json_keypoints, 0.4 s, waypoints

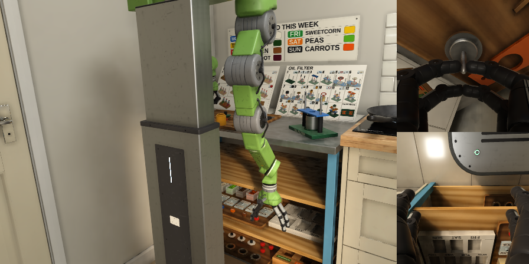R 211 -180 514, 0 0 -100, 0 100 0, 126, tips 18 -74 147, 18 74 147, -18 74 147, -18 -74 147. L 634 427 917, 19 16 -97, -63 77 0, 3, tips 18 10 131, 18 -9 130, -18 -6 130, -18 6 130. Base. Camera -904 -747 1247, 74 62 -25, 63 -77 -6
{"right": {"points": [211.4, -180.1, 633.9, 211.2, -253.3, 514.0, 211.2, -107.2, 513.8], "thumb": [18.4, -73.9, 146.7], "index": [18.4, 73.7, 146.7], "middle": [-18.4, 73.7, 146.7], "ring": [-18.4, -73.7, 146.7]}, "left": {"points": [610.2, 407.7, 1033.1, 626.1, 436.4, 917.1, 641.0, 418.3, 917.0], "thumb": [18.4, 10.1, 130.5], "index": [18.4, -9.3, 130.2], "middle": [-18.4, -5.8, 129.8], "ring": [-18.4, 6.4, 129.9]}, "base": [0.0, 0.0, 0.000]}

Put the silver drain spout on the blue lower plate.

{"right": {"points": [211.2, -180.3, 633.9, 211.1, -253.4, 513.9, 211.1, -107.3, 513.8], "index": [18.4, 73.6, 146.7]}, "left": {"points": [610.3, 407.1, 1044.2, 627.4, 434.5, 928.2, 640.1, 419.0, 928.1], "thumb": [18.4, 3.4, 126.8], "index": [18.4, 1.9, 124.7], "middle": [-18.4, 2.7, 124.1], "ring": [-18.4, -2.1, 124.2]}, "base": [0.1, 0.0, 0.000]}
